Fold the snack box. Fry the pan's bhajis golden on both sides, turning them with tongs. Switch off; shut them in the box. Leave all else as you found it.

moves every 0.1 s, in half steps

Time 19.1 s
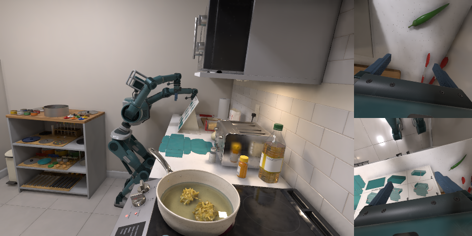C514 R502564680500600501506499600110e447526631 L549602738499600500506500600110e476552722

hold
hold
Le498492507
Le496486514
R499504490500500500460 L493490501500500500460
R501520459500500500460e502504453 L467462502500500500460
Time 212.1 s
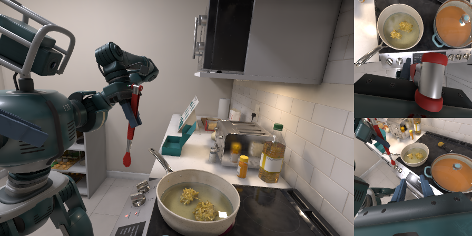C514 R450529313554561558573500432036e355528265 L473542379540591486467500406013e466501459

hold
hold
hold
hold
hold
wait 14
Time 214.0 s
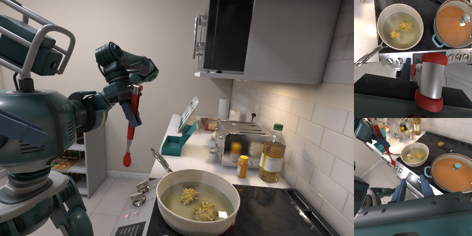C514 R450529313554561558573500432036e355528265 L473542379540591486467500406013e466501459

hold
hold
hold
hold
hold
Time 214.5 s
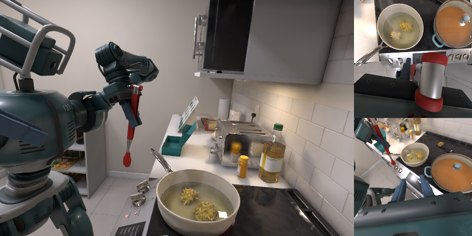C514 R450529313554561558573500432036e355528265 L473542379540591486467500406013e466501459

hold
hold
hold
hold
hold
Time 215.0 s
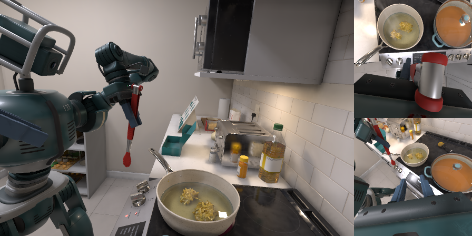C514 R450529313554561558573500432036e355528265 L473542379540591486467500406013e466501459

hold
hold
hold
hold
hold
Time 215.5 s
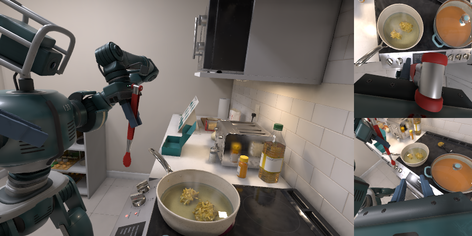C514 R450529313554561558573500432036e355528265 L473542379540591486467500406013e466501459

hold
hold
hold
hold
hold
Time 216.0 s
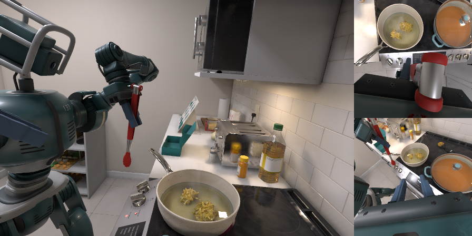C514 R450529313554561558573500432036e355528265 L473542379540591486467500406013e466501459

hold
hold
hold
hold
hold
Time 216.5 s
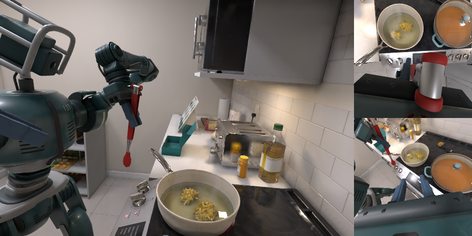C514 R450529313554561558573500432036e355528265 L473542379540591486467500406013e466501459

hold
hold
hold
hold
hold
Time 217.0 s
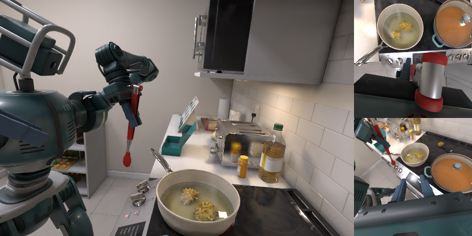C514 R450529313554561558573500432036e355528265 L473542379540591486467500406013e466501459

hold
hold
hold
hold
hold
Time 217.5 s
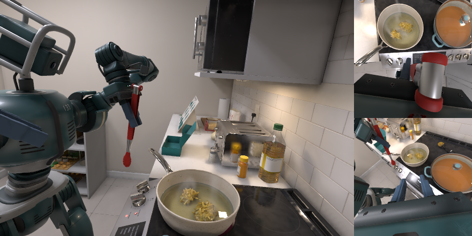C514 R450529313554561558573500432036e355528265 L473542379540591486467500406013e466501459

hold
hold
hold
hold
hold
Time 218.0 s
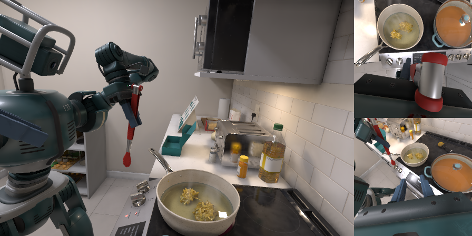C514 R450529313554561558573500432036e355528265 L473542379540591486467500406013e466501459

hold
hold
hold
hold
hold
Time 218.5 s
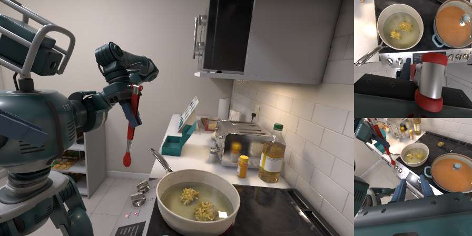C514 R450529313554561558573500432036e355528265 L473542379540591486467500406013e466501459

hold
hold
hold
hold
hold
